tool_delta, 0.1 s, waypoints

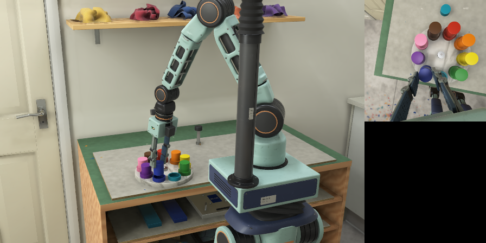R -93 638 1442, -14 98 14, 71 0 70, 39. Base. Camera 1607, 0 32 95, 100 0 0

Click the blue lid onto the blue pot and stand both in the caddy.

R497500516500499500486 B500500500
